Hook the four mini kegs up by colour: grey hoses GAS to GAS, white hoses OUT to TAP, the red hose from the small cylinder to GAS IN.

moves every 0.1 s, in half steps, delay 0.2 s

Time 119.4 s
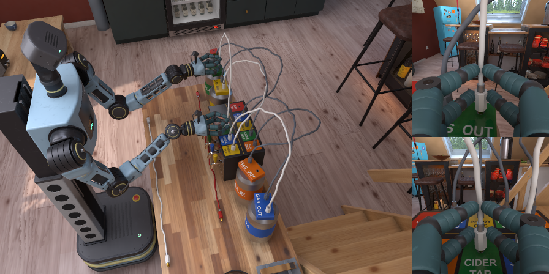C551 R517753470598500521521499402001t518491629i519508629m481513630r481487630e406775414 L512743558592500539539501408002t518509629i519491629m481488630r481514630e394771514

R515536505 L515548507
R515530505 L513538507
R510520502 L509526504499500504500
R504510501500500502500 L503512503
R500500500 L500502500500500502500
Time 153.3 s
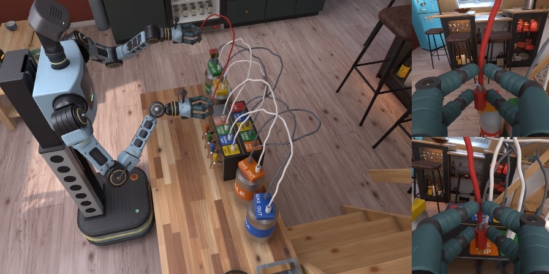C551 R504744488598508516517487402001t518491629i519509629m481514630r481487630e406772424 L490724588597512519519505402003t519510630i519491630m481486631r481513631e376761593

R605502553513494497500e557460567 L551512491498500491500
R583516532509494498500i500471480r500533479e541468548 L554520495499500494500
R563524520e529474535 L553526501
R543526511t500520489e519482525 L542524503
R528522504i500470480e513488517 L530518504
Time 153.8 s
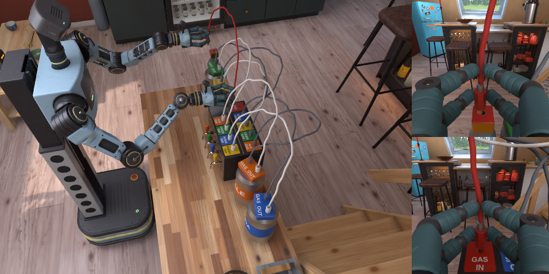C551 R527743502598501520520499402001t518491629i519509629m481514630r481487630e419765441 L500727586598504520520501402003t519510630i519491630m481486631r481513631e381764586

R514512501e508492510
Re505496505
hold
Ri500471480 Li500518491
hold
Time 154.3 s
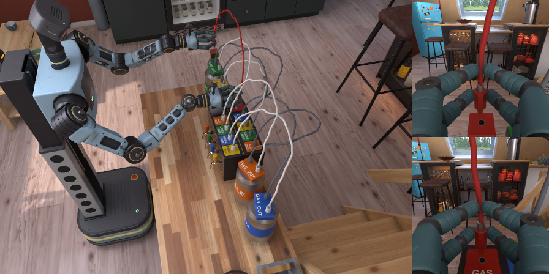C551 R533746504598500521521500402001t518491629i519509629m481514630r481487630e422763445 L507730587598503520520500402003t519510630i519491630m481486631r481513631e385763584

Rt500519489
hold
hold
Rt500520489
R498498498i500470480
hold
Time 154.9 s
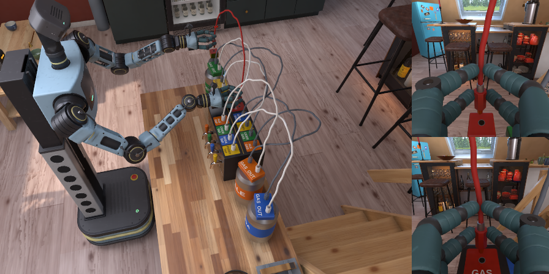C551 R533747504598501521521500402001t518491629i519509629m481514630r481487630e422763445 L507730587598503520520500402003t519510630i519491630m481486631r481513631e385763584

hold
hold
Ri500471480
hold
R497500497 L498502498
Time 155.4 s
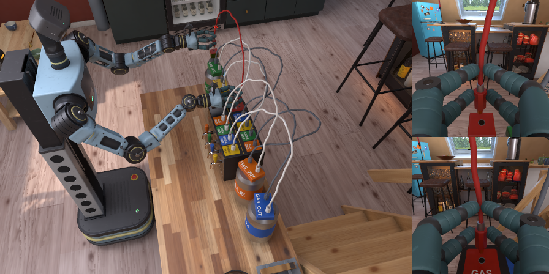C551 R533747504598501521521500402001t518491629i519509629m481514630r481487630e422763445 L507730587598503520520500402003t519510630i519491630m481486631r481513631e385763584

R495504497502500498500 L495508495
R493510494503500497500t500519489 L493514494
R495516497 L493518494
R497522497 L497520497
R500528500500500500500t500520489i500470480 L500528498
R502536500500500502500m500465478 L504536501
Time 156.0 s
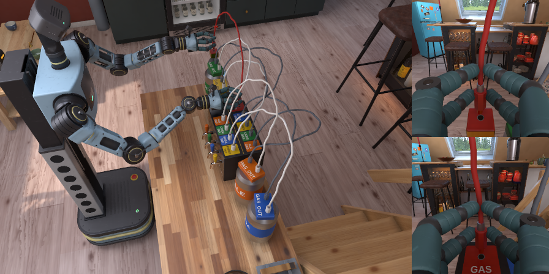C551 R533748504598499521521500402001t518491629i519509629m481514630r481487630e420764445 L506733586598503520520500402003t519510630i519491629m481486631r481513631e384764584

R506542499 L508542502498500502500
R508546500499500504500m500466479e491502525 L512544503497500503500
R514550503499500506500e493502525 L515548505499500506500
R516548503i500471480 L519546506498500508500
hold
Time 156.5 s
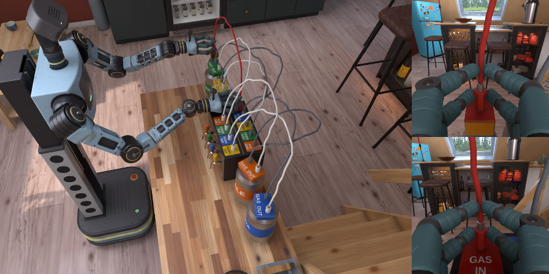C551 R533753503598499521521500402001t518491629i519509629m481514630r481487630e419765447 L506737586598503520520500402003t519510630i519491629m481487631r481513631e383766581

R512532503 L515532505
R506520501499500504500 L510518502499500504500
R500506498500500502500 L502506500500500502500
R497496497500500500500 L496496499500500500500
R493490496 L494488499500500498500e490500508
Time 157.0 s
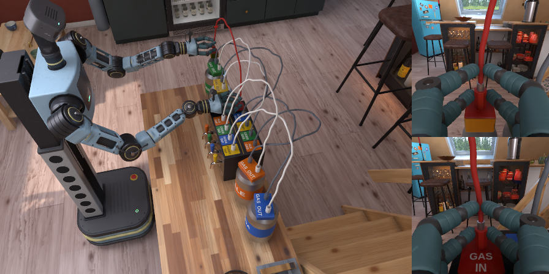C551 R533754504598499521521500402001t518491629i519509629m481514630r481487630e419765449 L506739586598503520520500402003t519510630i519491629m481487631r481513631e383766581

R492488498 L492488498
hold
hold
R492490498500500498500
hold
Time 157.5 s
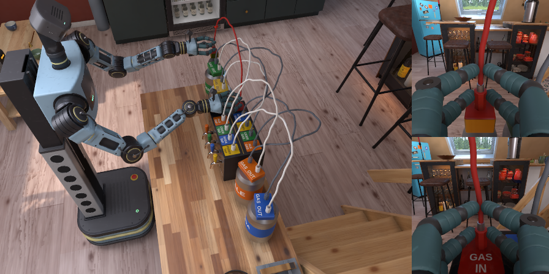C551 R533754504598500521521500402001t518491629i519509629m481514630r481487630e417766447 L506739586598503520520500402003t519510630i519491629m481487631r481513631e382766582

hold
Rt500519489 Li500518491
Rt500515492i500476485m500471484r500528484 Lt500490495i500514493m500518491r500480490
R493490496t500503498i500492495m500487494r500512494 Lt500500499i500502498m500506497r500493496
Rt500490501i500509501m500503500r500495500 Lt500509500i500490501m500495500r500505499
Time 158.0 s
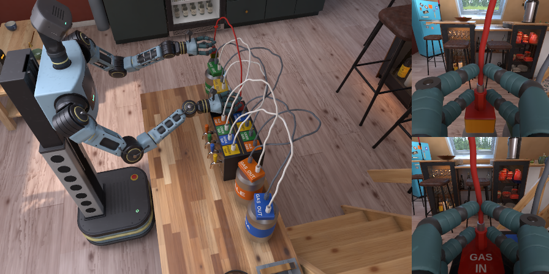C551 R533754504598499521521500402001t518491629i519508629m481514630r481487630e417767447 L506738586598503520520500402003t519510630i519491629m481487631r481513631e381766582

Rt500487502i500513502m500508501r500491501 Lt500511501i500487502m500492500r500508500
Rt500487502i500515502m500508500r500491501 Lt500510501i500487502m500492500r500508500
Rt500494501i500508501m500506500 Li500493501r500505500
Rm500502500r500498500 Lt500501500i500498500m500498500r500502500
hold
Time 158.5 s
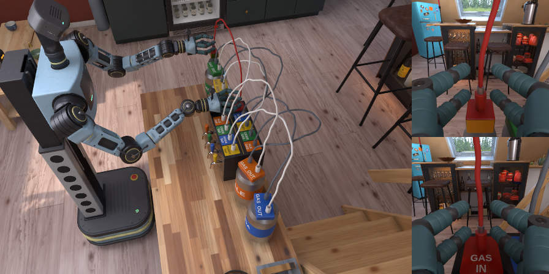C551 R532752503598498521521500402026t518478631i519521631m481521631r481479631e417766447 L505737586598502520520500402025t519521631i519479631m481479631r481521631e381766582

R491498496t500501500 L493498496
R479494493 L483494494r500499500
R457490493 L469490491
R432486494 L455486490
R401482495e446536468 L435482486
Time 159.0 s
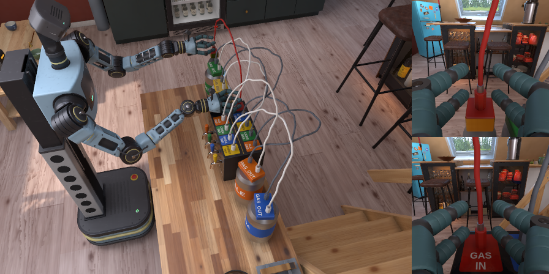C551 R531753503598499521521500402027t518479631i519522631m481522631r481478631e416767447 L504737586598503520520500402027t519522631i519479631m481478631r481522631e381766582

R376478496e432540465 L418476482
R359476490e419540460 L404476479
R350478482e409536458 L398478478
R352482474e403530457 L398484478
R359486470e403524457 L404486479
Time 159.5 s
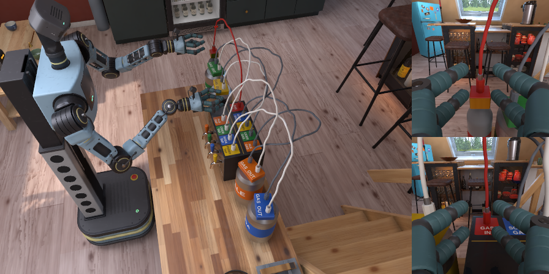C551 R509749502598499522522500402027t518479631i519522631m481522631r481478631e405774440 L490733583598503520520500402027t519522631i519479631m481478631r481521631e372769584

R377490472e412516461 L416490480
R397494476e423510467 L430494485
R422496481e442506475 L448496487
R446498486 L463500492
R469498491 L477500493
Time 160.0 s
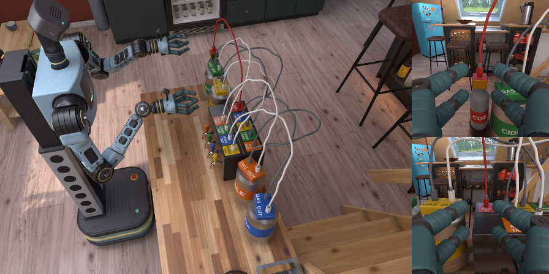C551 R483747497598499522522500402027t518479631i519522631m481522631r481478631e387779432 L472731579598502520520500402027t519522631i519479631m481478631r481521631e357771585

hold
hold
R497500497
L498498500
hold
hold
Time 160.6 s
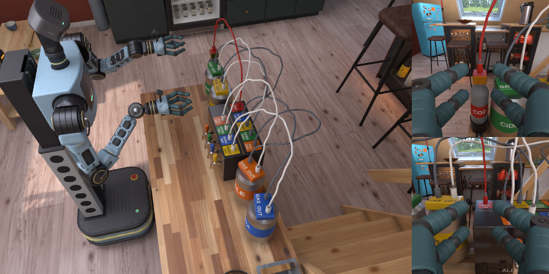C551 R478747496598499521521500402027t518479631i519522631m481522631r481478631e381779429 L469731578598503520520500402027t519522631i519479631m481478631r481521631e353772585

hold
hold
hold
hold
hold
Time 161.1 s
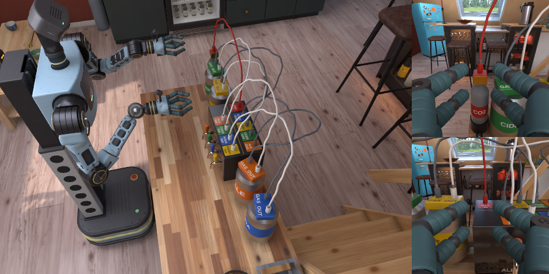C551 R478747496598499521521500402027t518479631i519522631m481522631r481478631e381779429 L469731579598503520520500402027t519522631i519479631m481478631r481521631e353772585

hold
hold
hold
